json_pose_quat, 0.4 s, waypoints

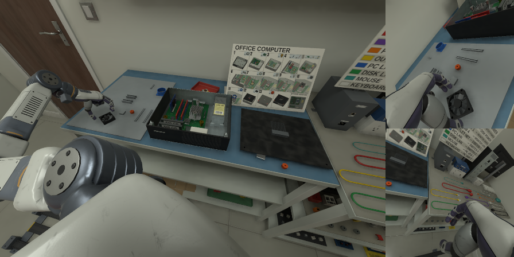R 423 -268 186, 0 0 -100, 100 0 0, 37, tips 15 20 124, 24 73 125, 6 73 125, -10 40 66, -22 39 60. L 160 722 52, 0 0 -100, -100 -6 0, 69, tips 15 -5 124, 24 -89 125, 6 -89 125, -10 -40 66, -21 -39 60. Base. Head 45 48. Camera 106 56 506, 47 48 -74, 71 -70 0
{"right": {"position": [0.423, -0.268, 0.186], "rotation": [0.001, -0.707, -0.707, 0.002], "gripper": 0.037, "thumb": [0.015, 0.020, 0.124], "index": [0.024, 0.073, 0.125], "middle": [0.006, 0.073, 0.125], "ring": [-0.010, 0.040, 0.066], "little": [-0.022, 0.039, 0.060]}, "left": {"position": [0.160, 0.722, 0.052], "rotation": [0.002, 0.727, -0.687, 0.000], "gripper": 0.069, "thumb": [0.015, -0.005, 0.124], "index": [0.024, -0.089, 0.125], "middle": [0.006, -0.089, 0.125], "ring": [-0.010, -0.040, 0.066], "little": [-0.021, -0.039, 0.060]}, "base": [0.000, 0.000, 0.000], "head": [0.789, 0.837]}

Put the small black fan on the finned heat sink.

{"right": {"ring": [-0.010, 0.040, 0.065], "little": [-0.021, 0.039, 0.059]}, "left": {"position": [0.164, 0.721, 0.023], "rotation": [0.001, 0.703, -0.711, 0.000], "thumb": [0.015, -0.004, 0.124], "index": [0.023, -0.089, 0.125]}, "head": [0.787, 0.837]}
